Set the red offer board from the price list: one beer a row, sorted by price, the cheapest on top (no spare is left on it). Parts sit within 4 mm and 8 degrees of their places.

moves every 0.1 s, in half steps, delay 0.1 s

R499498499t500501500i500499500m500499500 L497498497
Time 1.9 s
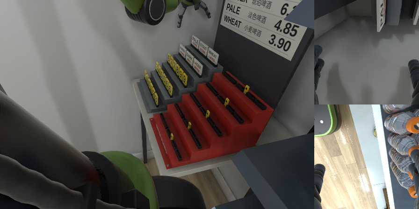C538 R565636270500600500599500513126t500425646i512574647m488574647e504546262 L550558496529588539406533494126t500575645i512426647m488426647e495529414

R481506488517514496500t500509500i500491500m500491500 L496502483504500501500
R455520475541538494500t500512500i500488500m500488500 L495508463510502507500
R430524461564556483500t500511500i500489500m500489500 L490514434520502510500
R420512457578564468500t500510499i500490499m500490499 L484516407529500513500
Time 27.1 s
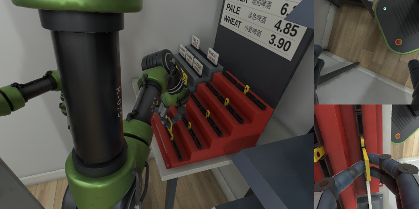C538 R517615373489599497404489474000t500492645i512508646m488508646e485576289 L432644395544589487418535454126t500575645i512426647m488426647e379571337

R500502500
R500506500
R500510500
R500514500499502501500
R501514499
R501514499i500488494
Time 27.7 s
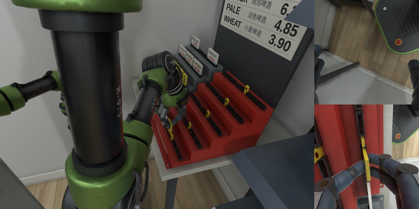C538 R517617373489599497404489474000t500492645i512508646m488508646e485576289 L432644395544589487418535454126t500575645i512426647m488426647e379571337

R500514500499500499500
R499514499
R500512500
hold
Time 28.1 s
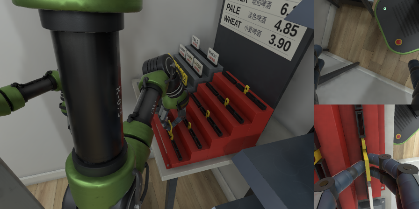C538 R518619373489599496404489474000t500492645i512508646m488508646e485577289 L432644395544589487418535454126t500575645i512426647m488426647e379571337

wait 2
Rt500512495i500489495m500490496
Rt500506498i500495498m500495498
Rt500499500i500501500m500501500
Rt500499500i500502500m500502500
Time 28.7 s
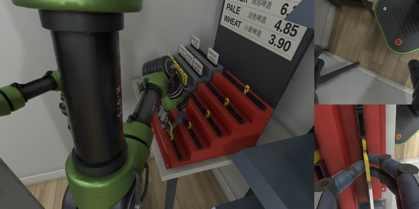C538 R518620373489599496404489474002t500490645i512509646m488510646e485577289 L432644395544589487418535454126t500575645i512426647m488426647e379571337

R499500499t500497500i500503500m500503500
Rt500497500i500503500m500503500
hold
Rt500498500
hold
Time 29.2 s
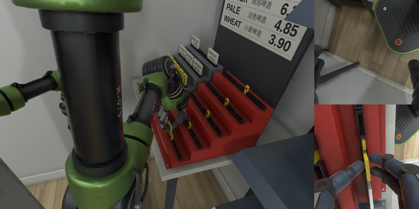C538 R518620373489599496404489474007t500488645i512512646m488512646e485576289 L432644395544589487418535454126t500575645i512426647m488426647e379571337

R500486500t500496500i500503500m500503500
R500464500
R502438515i500503500
R505416539
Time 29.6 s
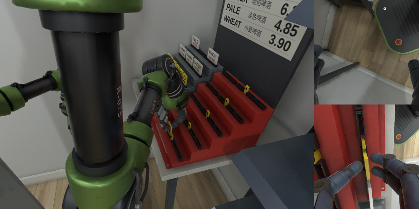C538 R518617374490599496404489474014t500484645i512515646m488515646e485577290 L432644395544589487418535454126t500575645i512426647m488426647e379571337

R508416575
R511428604500500500500
R513446625
R514458634501500499500
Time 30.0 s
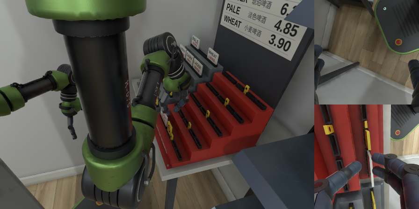C538 R519605383490599496404489474015t500483645i512516646m488516646e489579303 L432644395544589488418535454126t500575645i512426647m488426647e379571337

R515464635
R515466635
R515466635
R514466637501500499500
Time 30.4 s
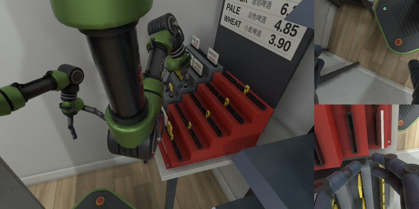C538 R521598409490599496404489474015t500483645i512516646m488516646e495576332 L432644395544589487418535454126t500575645i512426647m488426647e379571337

R514466637503500497500
R514464637
R514464634
R514464634
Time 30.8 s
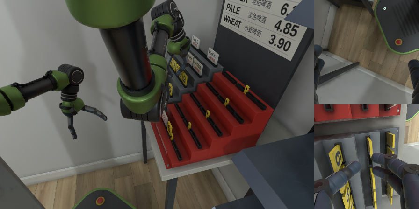C538 R524594429491600496404490474015t500483645i512516646m488516646e497570348 L432644395544589487418535454126t500575645i512426647m488426647e379571337

R513470625504500498500
R513478614
R510494587
R507514558
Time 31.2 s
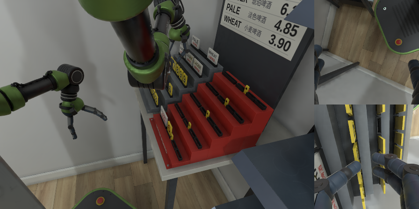C538 R526589451492600497404491474015t500483645i512516646m488516646e500558367 L432644395544589487418535454126t500575645i512426647m488426647e379571337

R504522528
R502516510
hold
hold
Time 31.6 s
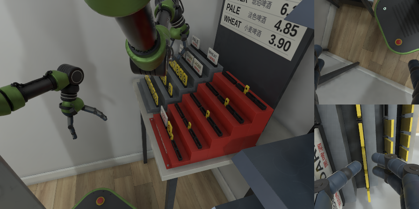C538 R527591459492600497404491474015t500483645i512516646m488516646e501553373 L432644395544589487418535454126t500575645i512426647m488426647e379571337

R500504497
R500518497
R500534497
R501542499500498500500t500503499i500497499m500497499
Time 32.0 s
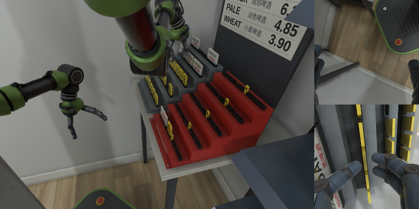C538 R527593459492600498404492474015t500483645i512516646m488516646e500553372 L432644395544589487418535454126t500575645i512426647m488426647e379571337

R501536499t500502500i500498500m500498500
R503522500t500504499i500496499m500496499
R501510499t500509497i500493498m500493498
Rt500501500i500499500m500499500
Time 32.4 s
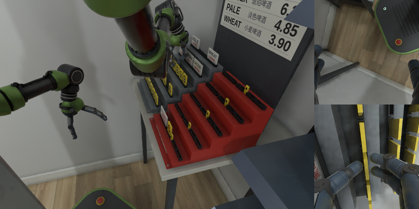C538 R527599460492600498404491473009t500486644i512513646m488513646e500554372 L432644395544589487418535454126t500575645i512426647m488426647e379571337

Rt500503499i500497499m500497499
Rt500495502i500498501m500503501
Ri500498501m500503501
Ri500498501
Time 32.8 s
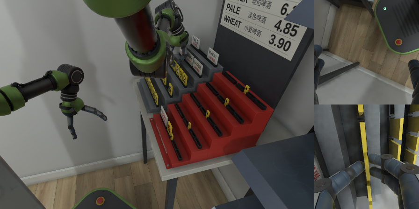C538 R527599460492600498404492473005t500488644i512510646m488511645e500554371 L432644395544589487418535454126t500575645i512426647m488426647e379571337

Ri500496501
Ri500496500
Ri500498500
Rt500506498i500497498m500496499
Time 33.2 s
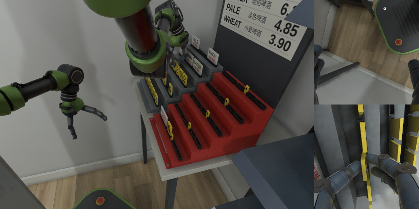C538 R527599460492600498404492473008t500485645i512506647m488513646e500554371 L432644395544589487418535454126t500575645i512426647m488426647e379571337

Rt500511495i500493496m500492497
Rt500514494i500490495m500489496
R500494497
R500476497t500510496i500488495
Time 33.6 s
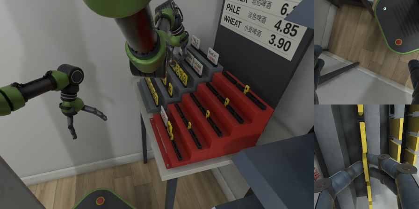C538 R527599460492600498404492473000t500490643i512507646m488508644e500554371 L432644395544589487418535454126t500575645i512426647m488426647e379571337

R501452496
R501420496i500488494
R499396486i500489495
R498390460
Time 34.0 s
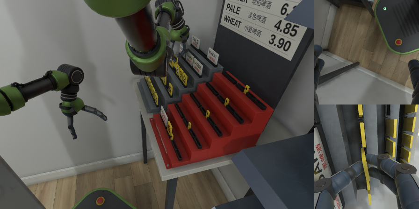C538 R527590459492600498404492473000t500490643i512506646m488508645e501553372 L432644395544589487418535454126t500575645i512426647m488426647e379571337

R495402428
R493440394
R492474374499500501500
R492510363
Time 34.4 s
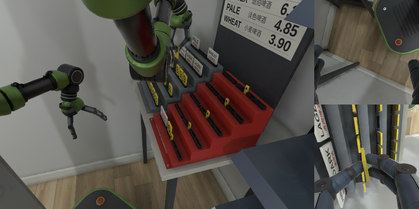C538 R526576448492600499404492473000t500490643i512505646m488508645e501556369 L432644395544589487418535454126t500575645i512426647m488426647e379571337

R492528360
R492538360
R490540362497500503500
R490542362m500493497
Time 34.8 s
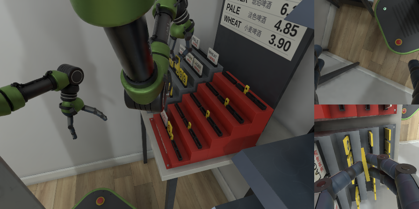C538 R525580425492600499404492473000t500490643i512505646m488508645e499568352 L432644395544589487418535454126t500575645i512426647m488426647e379571337

R492542363
R492542363
R490540365
R490540365499500501500
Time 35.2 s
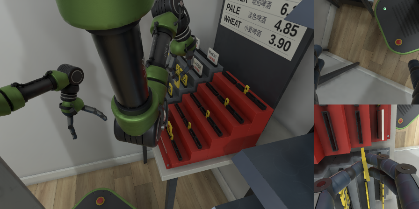C538 R524587403491600498404491473000t500490643i512505646m488508645e495576331 L432644395544589487418535454126t500575645i512426647m488426647e379571337

R490540365
R492540366
R491544367
R491556373499500501500
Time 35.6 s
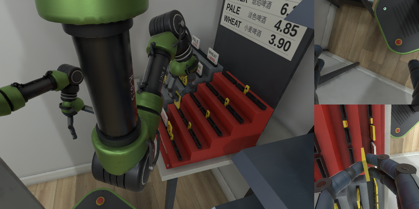C538 R523594380490599498404490473000t500490643i512505646m488508645e490579308 L432644395544589487418535454126t500575645i512426647m488426647e379571337

R490568386
R494580411
R496584439t500509497m500492497
R498576466
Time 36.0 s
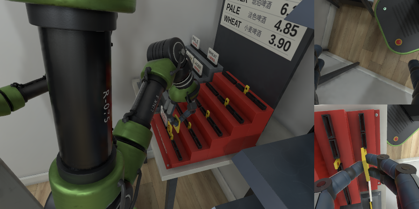C538 R522605362489599498404489473000t500490643i512505646m488508645e480575285 L432644395544589488418535454126t500575645i512426647m488426647e379571337

R498560485
R498538496
hold
hold
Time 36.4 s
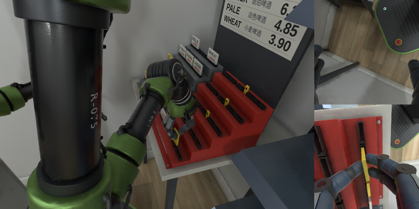C538 R521615359489599498404489473000t500489644i512505646m488508645e477573278 L432644395544589488418535454126t500575645i512426647m488426647e379571337

hold
hold
R499502499500504497500
R499506499500510494500t500510496m500491496
R496510499501514493500
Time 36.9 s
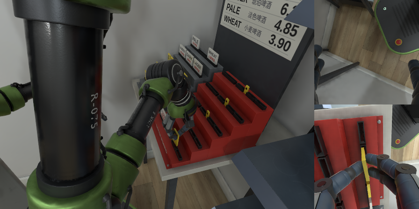C538 R521616359490600498404490475000t500489644i512505646m488507645e477573278 L432644395544589488418535454126t500575645i512426647m488426647e379571337

R496512499501512496500
R499514499
R499514499
R500514500
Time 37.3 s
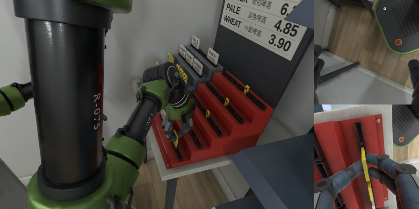C538 R521618359492600499402492480000t500489644i512505646m488507645e478572277 L432644395544589488418535454126t500575645i512426647m488426647e379571337

R500514500
R500512500
hold
hold
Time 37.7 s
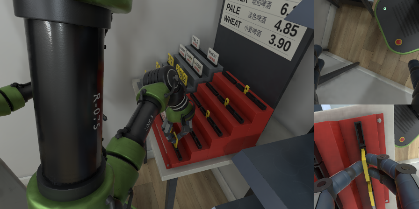C538 R521620359492600499402492481000t500489644i512506646m488507645e478572276 L432644395544589488418535454126t500575645i512426647m488426647e379571337

hold
Rt500507497i500492496m500493496
Rt500502499i500497499m500498499
Rt500499500i500501500m500501500
Rt500498500i500502500m500502500
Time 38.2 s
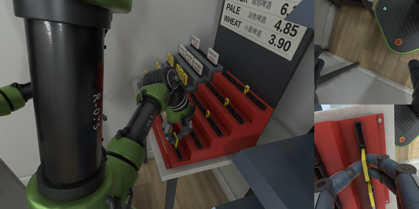C538 R521620359492600499402492480001t500488644i512506646m488508645e478572276 L432644395544589488418535454126t500575645i512426647m488426647e379571337

Ri500502500m500502500
Rt500499500
R500496500t500497500i500503500m500503500
R500480500t500498500i500505500
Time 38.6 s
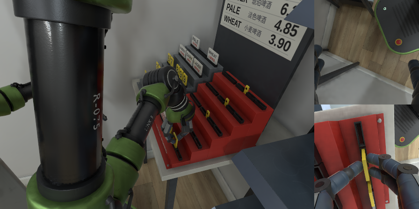C538 R521620359492600499402492480006t500486644i512508646m488510645e478572276 L432644395544589488418535454126t500575645i512426647m488426647e379571337

R499460507i500507500m500504501
R496446534499500499500t500499501m500504502
R492442568496498499500t500499501
R491450602t500498501
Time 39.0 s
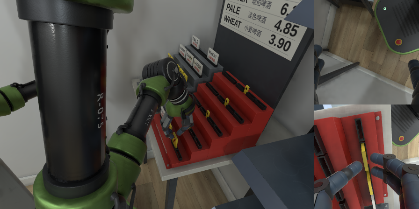C538 R521614362493600499402493481012t500484645i512514646m488514646e479573278 L432644395544589488418535454126t500575645i512426647m488426647e379571337

R488462624494496500500m500501500
R487472634494498500500m500501500
R485474635494498500500
R485474635496498499500i500501500
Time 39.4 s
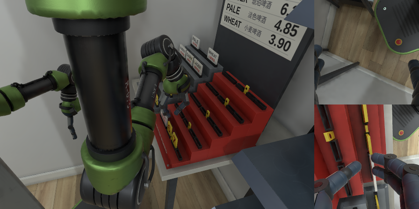C538 R519608382493600495403492479015t500483645i512515646m488515646e488578298 L432644395544589488418535454126t500575645i512426647m488426647e379571337

R487474634496496499500
R487474634496496499500
R487474634496496499500
R487474634496498499500
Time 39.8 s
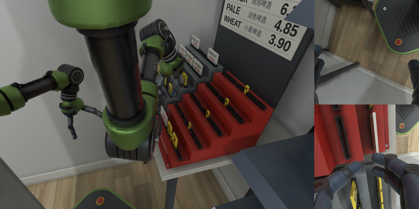C538 R516603408494599491403492477015t500483645i512516646m488515646e492577328 L432644395544589488418535454126t500575645i512426647m488426647e379571337

R485474632496498499500
R485474632496498499500
R485474632496496499500
R485474632496496499500
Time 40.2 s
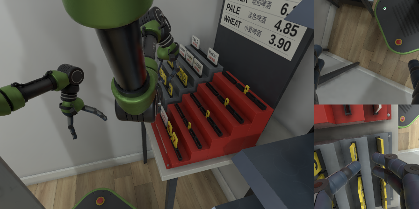C538 R514600427495599488403492477016t500483645i512516646m488515646e493571345 L432644395544589487418535454126t500575645i512426647m488426647e379571337

R487478628
R489490614497498500500
R491508597
R493524564
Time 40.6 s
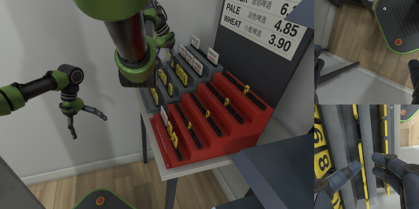C538 R512597449495599485403492475016t500483645i512516646m488515646e493559366 L432644395544589487418535454126t500575645i512426647m488426647e379571337

R496534534
R498528511501500499500
hold
hold
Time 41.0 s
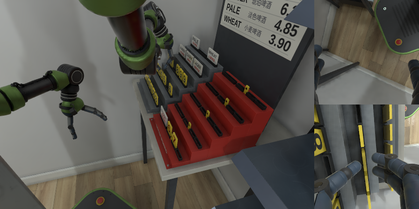C538 R511602455496599484404492475016t500483645i512516646m488515646e493553373 L432644395544589487418535454126t500575645i512426647m488426647e379571337

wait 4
R501498496
hold
hold
R503498497
hold
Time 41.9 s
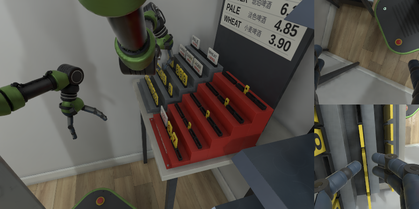C538 R511602455496599484403492475016t500483645i512516646m488515646e493553373 L432644395544589487418535454126t500575645i512426647m488426647e379571337

hold
R500498497
R500508497
R500526497
R500538497t500501500m500499500
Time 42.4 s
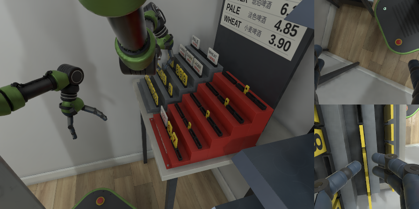C538 R511602455496599485403492475016t500483645i512516646m488515646e493553373 L432644395544589487418535454126t500575645i512426647m488426647e379571337

R501540499t500506498i500496499m500495499
R501530499t500502500i500499500m500499500
Rt500507497i500495498m500495498
Rt500501500i500499500m500499500
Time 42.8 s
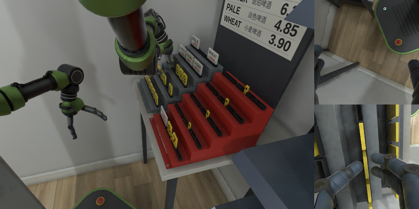C538 R511608455496599484403492475010t500486644i512514646m488513646e493553373 L432644395544589487418535454126t500575645i512426647m488426647e379571337

Rt500498501i500500501m500501501
Rt500501502i500498501m500498501
Ri500497501m500497501
Rt500504500i500496500m500495500
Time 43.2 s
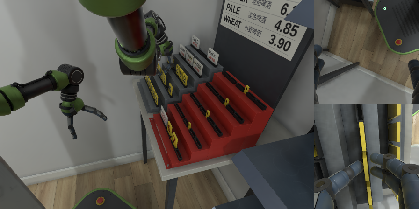C538 R511609455496599484403492475009t500487645i512513646m488512647e493553373 L432644395544589487418535454126t500575645i512426647m488426647e379571337

Rt500505500i500495500m500495500
Rt500505500i500495500m500494500
Rt500499500i500498500m500500499
Rt500505497i500496498m500495497
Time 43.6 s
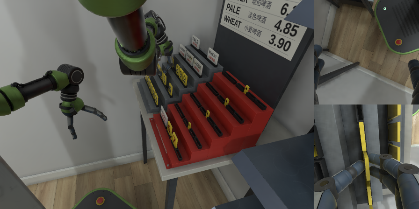C538 R511609455496599485403492475002t500490646i512510647m488509648e493553373 L432644395544589487418535454126t500575645i512426647m488426647e379571337

Rt500511494i500492496m500491495
Rt500516492i500490495m500488495
hold
R500486497501498499500
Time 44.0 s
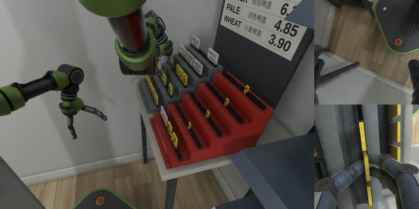C538 R511609455496599484403492475000t500491645i512508646m488508646e493553373 L432644395544589487418535454126t500575645i512426647m488426647e379571337

R500466497503498494500
R500436497502498491500
R501406496502498489500
R502394477
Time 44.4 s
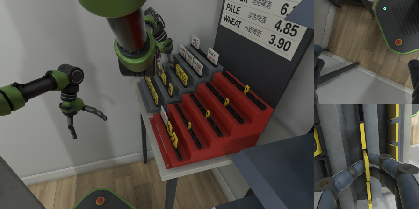C538 R511605455499599485404495474000t500491645i512508646m488508646e492554372 L432644395544589487418535454126t500575645i512426647m488426647e379571337

R506398446
R508426410
R513460382
R516486366
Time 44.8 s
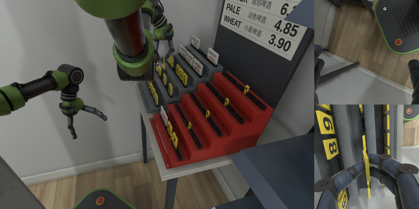C538 R512589449502599487404499473000t500491645i512508646m488508646e492557368 L432644395545589487418535454126t500575645i512426647m488426647e379571337

R517502359
R517506356
R517508356
R516508358499500501500
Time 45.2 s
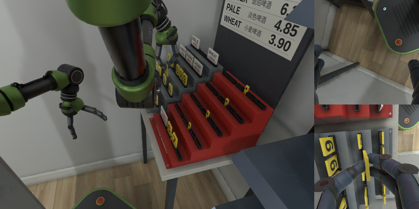C538 R515587427502599487404499473000t500491645i512508646m488508646e492568351 L432644395545589487418535454126t500575645i512426647m488426647e379571337

R516508358
R516506358
R516506358
R516506358
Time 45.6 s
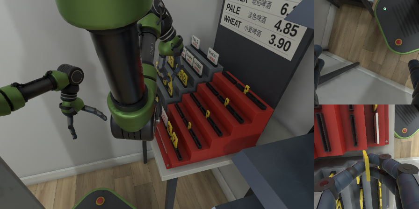C538 R518588404502599487404498473000t500491645i512508646m488508646e492576332 L432644395544589487418535454126t500575645i512426647m488426647e379571337

R516506360
R516506360497500500500
R516506360
R516512360497500503500
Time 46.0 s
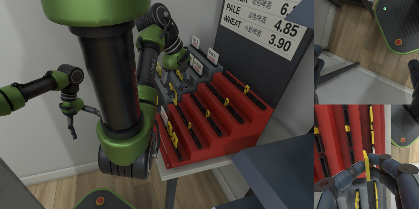C538 R521589380501599487404498473000t500491645i512508646m488508646e490579310 L432644395544589487418535454126t500575645i512426647m488426647e379571337

R514520362496502507500
R514542378496502510500t500513494i500490495
R511572402496502510500
R507594433496502510500
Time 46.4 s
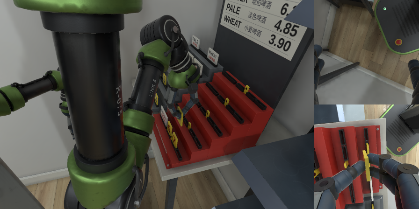C538 R523593358498599485404494474000t500491645i512508646m488508646e483576289 L432644395544589487418535454126t500575645i512426647m488426647e379571337

R502602464
R501592484
R500574497
R500550500
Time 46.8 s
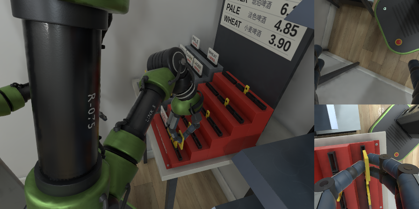C538 R524608349493598484404489475000t500491645i512508646m488508646e476572278 L432644395544589488418535454126t500575645i512426647m488426647e379571337

R500528500
hold
hold
hold
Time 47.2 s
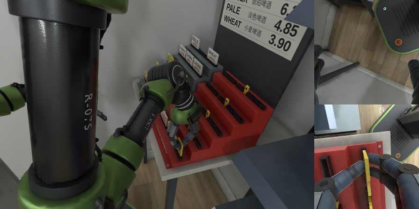C538 R524615349493598484404489475000t500491645i512508646m488508646e475572277 L432644395544589488418535454126t500575645i512426647m488426647e379571337

hold
hold
hold
R499498501
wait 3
R500502500
R500506500
